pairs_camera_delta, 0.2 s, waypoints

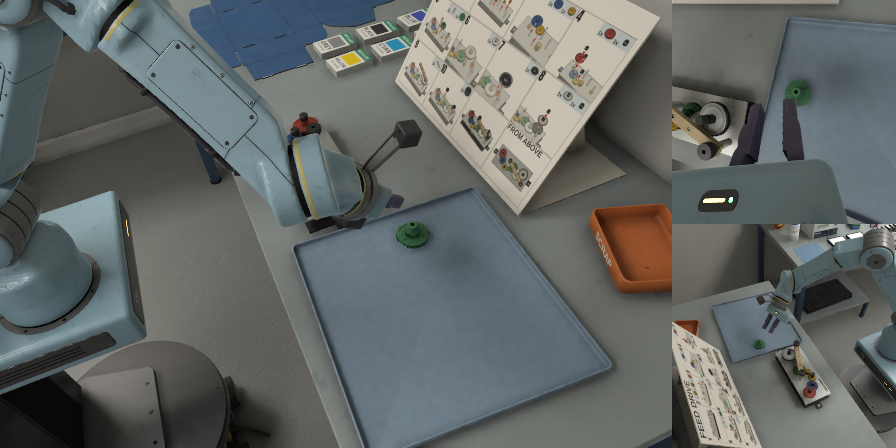R 74 -33 691, 57 6 82, 67 54 -51, 22. Base. Camera 589, -12 -67 -73

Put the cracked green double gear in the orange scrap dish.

position x=+17 y=+21 z=+12 rotation rx=+2.0 ry=+2.7 rz=-7.0 | base forward=+0 left=+0 turn_left=+0.0
